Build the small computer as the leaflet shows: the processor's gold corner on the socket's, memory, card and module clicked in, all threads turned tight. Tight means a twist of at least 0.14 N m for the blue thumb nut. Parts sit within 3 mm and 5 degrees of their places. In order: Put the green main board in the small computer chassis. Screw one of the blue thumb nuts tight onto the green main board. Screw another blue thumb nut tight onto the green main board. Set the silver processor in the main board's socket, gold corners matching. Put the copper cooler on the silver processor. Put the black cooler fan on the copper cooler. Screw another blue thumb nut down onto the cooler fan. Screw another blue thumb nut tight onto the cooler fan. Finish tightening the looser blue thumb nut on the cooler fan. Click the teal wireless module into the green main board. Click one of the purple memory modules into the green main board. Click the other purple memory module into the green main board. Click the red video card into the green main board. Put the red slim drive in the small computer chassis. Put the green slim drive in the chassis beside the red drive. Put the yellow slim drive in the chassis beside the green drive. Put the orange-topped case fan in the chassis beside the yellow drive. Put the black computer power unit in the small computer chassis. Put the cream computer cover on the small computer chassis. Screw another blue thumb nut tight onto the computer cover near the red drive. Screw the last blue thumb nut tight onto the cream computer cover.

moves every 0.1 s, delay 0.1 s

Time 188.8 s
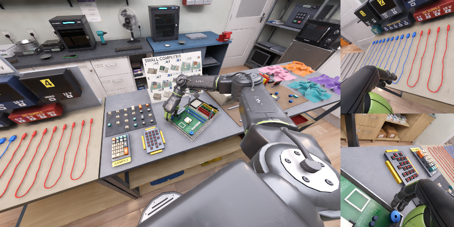C548 R502630359500600500447500415029t515525625i524569626m506570625r490540562l478540555e562558334 L356584244500600500589500455096t515512623i521394624m504394625r487393622l472396602e384578169 E472548

R501499499500454499500i500499500r500500502l501499504
R502499499501453499500m500499500r500500502l500500502
R502499500501453499500r500500502e464495501
R501499500500453499500r500500502
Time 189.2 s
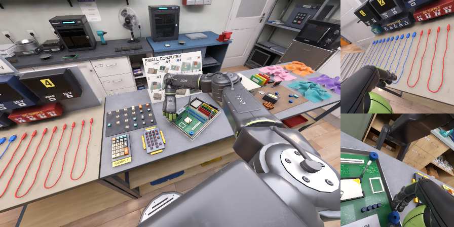C548 R503631359500600500515500401027t515526624i524568626m506568625r490540564l478539559e546558336 L356584243500600500589500455096t515512623i521394624m504394625r487393622l472396602e384578168 E472548

R501499500500453500500r500500502
R502499500501453500500
R502499500501454500500
R502499500500457500500
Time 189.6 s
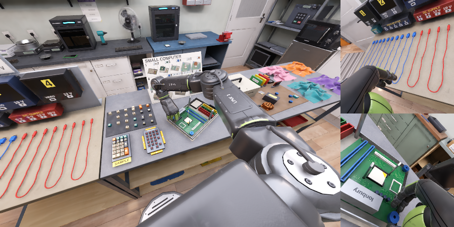C548 R503631359500600500576500435027t515526624i524568626m506568625r490540566l478539559e539555336 L356585243501600500589499455096t515512623i521394624m504394625r487393622l472396602e385578168 E472548

R501499500500462500500
R501499500501474500500
R501499500501489500500
hold
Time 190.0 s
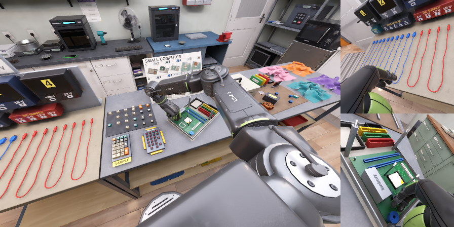C548 R503631359500600500595500470027t515526624i524568626m506568625r490540566l478539559e539552337 L356585244500600500589500455096t515512623i521394624m504394625r487393622l472396602e384578169 E472548

hold
Rt500504500i500494500m500495500
R501500499500501500500
R501500499500502500500t500504500i500494500m500495500
R502499499t500499500i500494500m500495500
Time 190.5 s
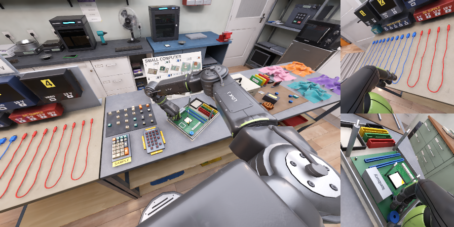C548 R503631359500600500595500469019t515528624i524562626m506563625r490540566l478539559e539553336 L356585244500600500589500455096t515512623i521394624m504394625r487393622l472396602e384578169 E472548

R502499499500501500500i500494500m500495500
R502499500500502500500i500493500m500495500
Ri499498500m500494500
R501500499500503500500t500505499i499497499m500498499
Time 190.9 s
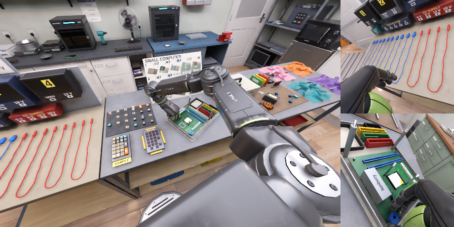C548 R503631359500600500594500467016t515526624i524557626m507558626r490540566l478539559e539553337 L356585244500600500589500455096t515512623i521394624m504394625r487393622l472396602e384578169 E472548

R500500499500512500500t501512497i498495497m499496497r500501498l501500498
R500500499500524500500t501518495i498492497m499494496r500500497
R500499499500535500500t501516496r500500497l501500497e498505499
R501499499500542501500t501511498i499493498m500495498r500500497
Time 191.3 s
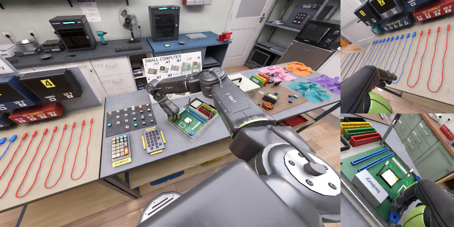C548 R503631359501600500577499437013t515529624i524557626m506558625r490540563l479539557e538555336 L356585244501600500589499455096t515512623i521394624m504394625r487393622l472396602e384578168 E472548

R501499499500545501500t502512497i499492497r500500497l501500498
R501499499500545501500r500500497l500500498
R501499499500545500500t503514496i498492497m500494497r500500497l500500498
R500499500500546500500l500500498
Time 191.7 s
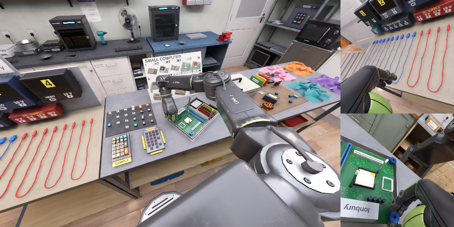C548 R502631359501600500519500402012t514529624i525556626m506558625r490540560l479539554e544558336 L356584243500600500589500455096t515512623i521394624m504394625r487393622l472396602e384578168 E472548

R500499500500546500500t503515496m500493497r500501497l500501498
R501499500500546501500t503516495i497491496l500501498
R501499500501546501500
R501499500501546500500r499501499l500501499e542494492
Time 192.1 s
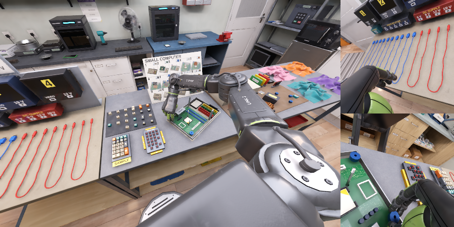C548 R502631359501600500450501413012t514530624i524557625m507558625r490541557l479540552e561559335 L356585243501600500589500455096t515512623i521394624m504394625r487393622l472396602e384578169 E472548

R501499500500545500500m499492496l500501499
R501499501500544501500
R501499501501540501500r500502499
R501498500501533501500
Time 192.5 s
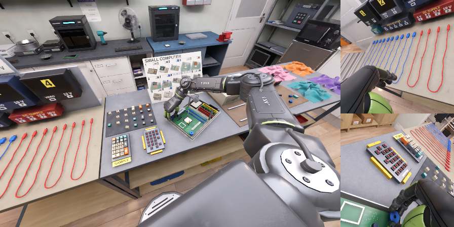C548 R502631359501600499407501462012t515530624i524557625m506558625r490542556l478541551e577555330 L356584244500600500589500455096t515512623i521394624m504394625r487393622l472396602e384578169 E472548

R501498500500519501500
hold
hold
hold
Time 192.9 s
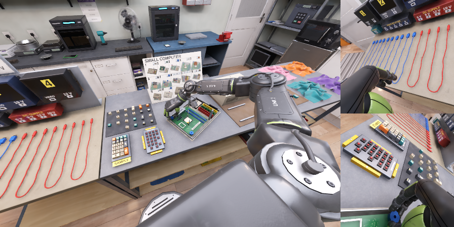C548 R502631359500600499402500478012t515530624i524557625m506558625r490543556l478541551e580554328 L356584244500600500589500455096t515512623i521394624m504394625r487393622l472396602e384578169 E472548

R501498500501499500500t502511497i499492498m500494498
R502498500501497500500t501504499i500497499m500498499
R502499499500487500500t500499500i500501500m500501500
R501499499500476499500t500497500i499503499m500503499
R501499499500465499500t499495500i500504500m500504500
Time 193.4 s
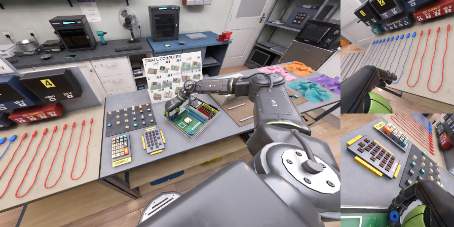C548 R502631359500600499406500465015t516529624i524559626m506560625r490543556l478541551e577556330 L356584244500600500589500455096t515512623i521394624m504394625r487393622l472396602e384578169 E472548

R501500498500457500500t499493500i500509499m500509500r500498504l500500503
R501500498500454500500t500498500i499509499r500499503l500499503
R501499498500453500500t500501500i499506500m500504500r500498507l501498506
R501499498500453500500i500501500r500500504l500499503e454499509
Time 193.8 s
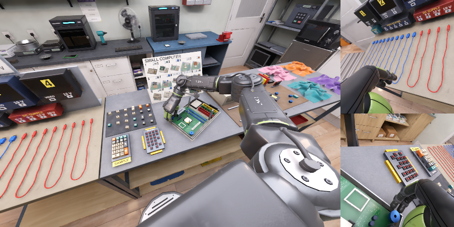C548 R502631359500600500447500415029t515524624i524569625m506568625r490542559l478541554e560559335 L356584244500600500589500455096t515512623i521394624m504394625r487393622l472396602e384578169 E472548

R501499499500454499500r500500504l500500503
R502499499501453499500r500500502l500500502
R502500499501453499500r500500502
R502499500500453499500
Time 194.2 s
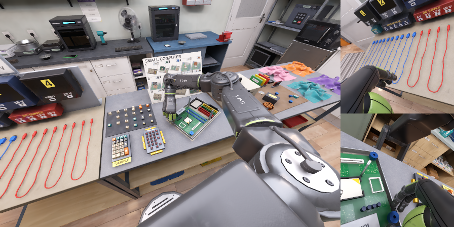C548 R503631359500600500515500401027t515526624i524568625m506568625r490541564l478540558e544558336 L356585243500600500589500455096t515512623i521394624m504394625r487393622l472396602e384578168 E472548

R502499500500454499500r500499501l501500501
R502499500501454500500r500499501
R502500500501455500500m501500500
R502499500500459500500r500500501l500499501
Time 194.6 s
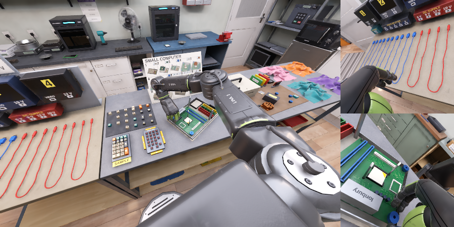C548 R503631359500600500576500435027t515526624i524568625m506568625r490540565l479540559e539555336 L356585243501600500589499455096t515512623i521394624m504394625r487393622l472396602e385578168 E472548

R501499500500468500500
R501499500500481500500
hold
hold
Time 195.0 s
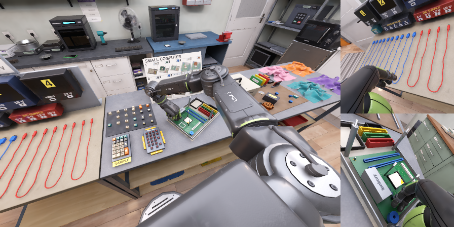C548 R503631359500600499596500470027t515526624i524568625m507568625r490540566l479539560e539553337 L356585244500600500589500455096t515512623i521394624m504394625r487393622l472396602e384578169 E472548

hold
Rt500504500i500496500m500495500
R501499499500501500500
R501499499500502500500i500496500m500495500
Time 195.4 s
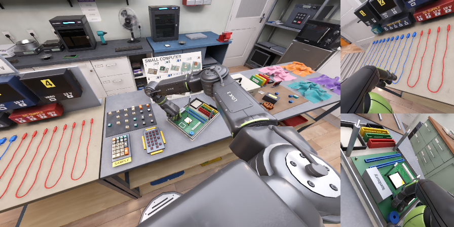C548 R503631359500600499595500470022t515528624i524566625m507564625r490540566l479539560e539553336 L356585244500600500589500455096t515512623i521394624m504394625r487393622l472396602e384578169 E472548

Rt500498500i500496500m500495500
R502500499500501500500i500496500m500495500
R502500499500502500500i500496500m500495500
Ri500496500m500495500
